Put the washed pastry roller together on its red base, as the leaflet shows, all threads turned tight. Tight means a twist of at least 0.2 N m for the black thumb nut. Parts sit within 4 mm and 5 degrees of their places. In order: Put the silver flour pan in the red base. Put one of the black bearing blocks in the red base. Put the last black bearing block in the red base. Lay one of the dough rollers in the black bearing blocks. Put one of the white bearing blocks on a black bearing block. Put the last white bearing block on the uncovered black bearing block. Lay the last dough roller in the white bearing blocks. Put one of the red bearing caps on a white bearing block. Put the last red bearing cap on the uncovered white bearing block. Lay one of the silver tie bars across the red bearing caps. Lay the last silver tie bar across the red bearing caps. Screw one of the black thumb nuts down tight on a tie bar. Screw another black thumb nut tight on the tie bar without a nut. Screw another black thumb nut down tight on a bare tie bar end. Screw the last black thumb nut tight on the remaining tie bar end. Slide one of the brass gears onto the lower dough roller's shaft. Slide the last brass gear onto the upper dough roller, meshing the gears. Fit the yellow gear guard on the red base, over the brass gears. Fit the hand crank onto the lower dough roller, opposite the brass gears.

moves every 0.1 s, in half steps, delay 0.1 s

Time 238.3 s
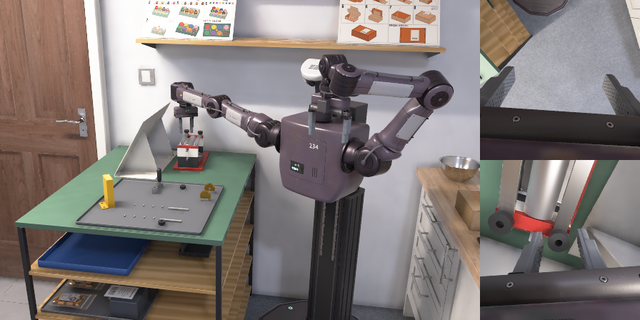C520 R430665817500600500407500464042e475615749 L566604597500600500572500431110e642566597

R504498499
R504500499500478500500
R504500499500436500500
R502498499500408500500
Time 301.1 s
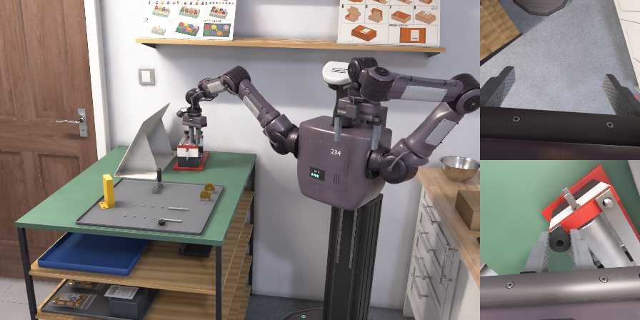C520 R445665774501600500418500558024e494580711 L584604582500600500574500433110e659566585

R503498501500506500500
R503498501500544500500
R503498501501582502500
R503498501501598502500
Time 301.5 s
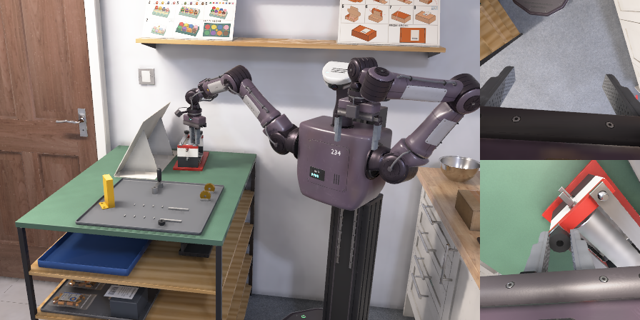C520 R445665774501600500434501575024e495579711 L584604582500600500574500433110e659566585

R503498501500602500500
R503498501502602499500
R503498501503602501500
R503498501501600502500
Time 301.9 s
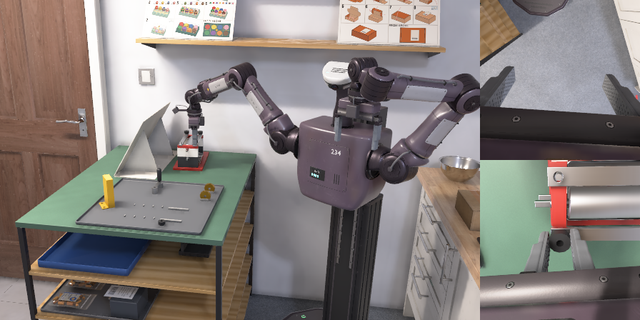C520 R445665774500600499507501600024e500576713 L584604582500600500574500433110e659566585

R503498501502600499500
R503498501502600499500
R503498501502602499500
R503498501502602499500
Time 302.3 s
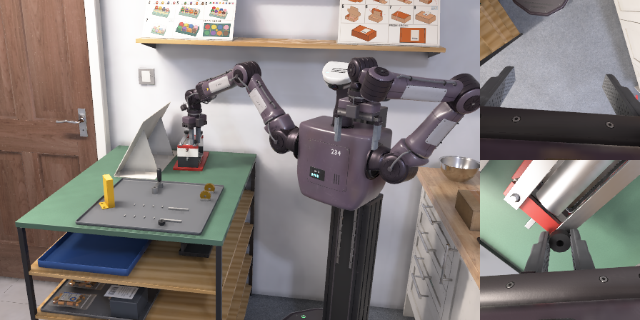C520 R445665774500600499575500566024e504575715 L584604582500600500574500433110e659566585

R503498501502600499500
R503498501502600499500
R503498501502602499500
R503498501500602500500
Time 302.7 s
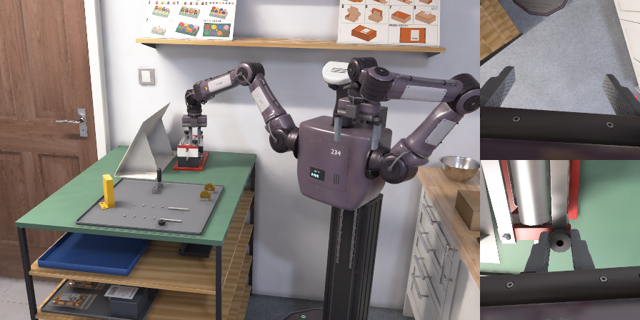C520 R445665774500600500600500494024e508575719 L584604582500600500574500433110e659566585

R503498501500600500500
R503498501500600500500
R503498501500600500500e503510514
R503498501500600500500
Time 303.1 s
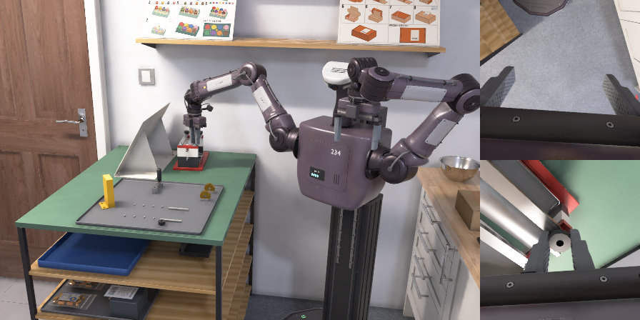C520 R445665774500600500566500425024e510576723 L584604582500600500574500433110e659566585

R503498501500602500500
R503498501500602500500
R503498501500602500500
R503498501500600500500
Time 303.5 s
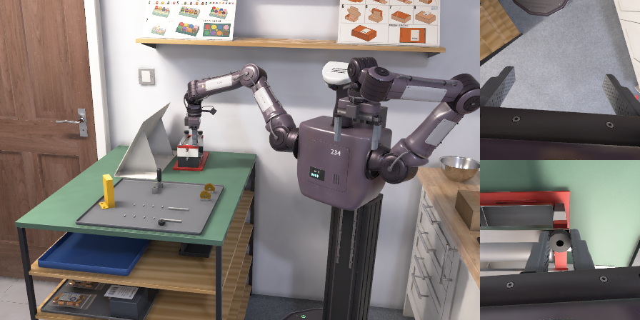C520 R445665774500600500493500400024e511579728 L584604582500600500574500433110e659566585

R503498501500600500500
R503498501500602500500e497520516
R503498501500602500500
R504498501500600500500
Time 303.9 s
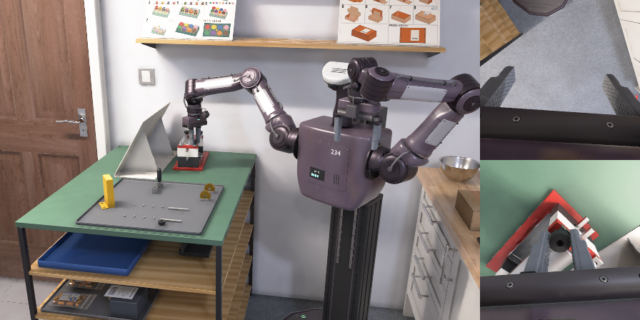C520 R445665774500600500425500434024e511584732 L584604582500600500574500433110e659566585

R504498501500594500500
R504498501500558500500
hold
R504498501500502500500
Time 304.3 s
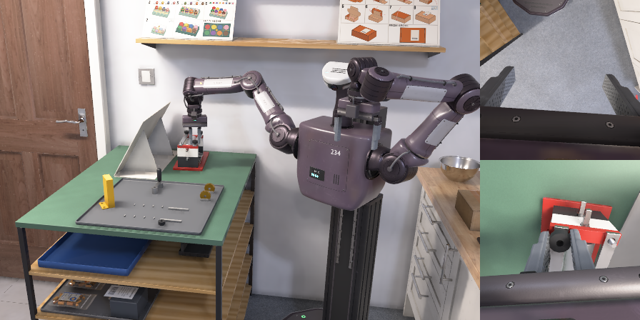C520 R445665774500600500401500483024e512588736 L584604582500600500574500433110e659566585

hold
R504498501500500500518
hold
hold
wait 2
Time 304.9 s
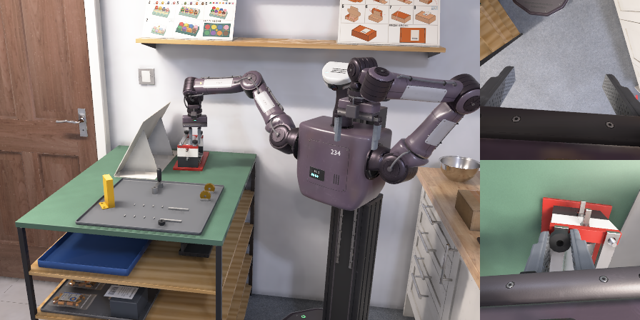C520 R445665774500600500401500484027e512589736 L584604582500600500574500433110e660566585

R502498499
R499498498500492500500
R501498497500456500500
R502498499500416500500e496478480
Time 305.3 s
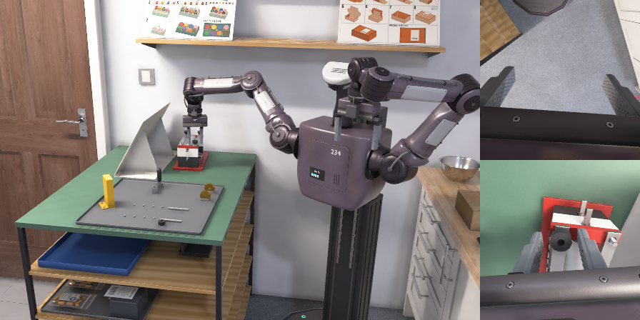C520 R445665774500600500402500481042e511588736 L584604582500600500574500433110e659566585

R503498501500402500500
R504498501500400500500
R504498501500398500500
R503498501500398500500
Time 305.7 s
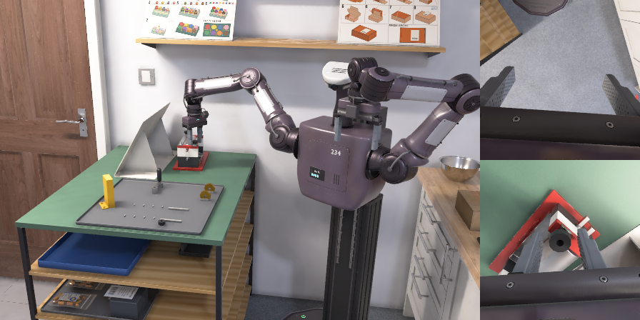C520 R445665774500600500437500422042e511584732 L584604582500600500574500433110e659566585

R502498499498398501500
R503498501498400501500
R504498499501400502500e496480476
R504498499501398502500
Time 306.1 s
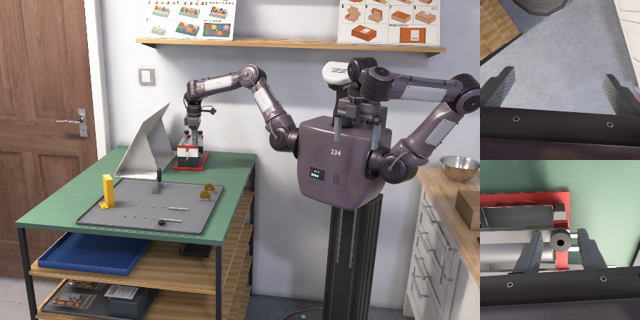C520 R445665774501600499511499401042e510580727 L584604582500600500574500433110e659566585

R504496501500400500500
R503498501500400500500
R501498502501398502500
R503498501498400501500
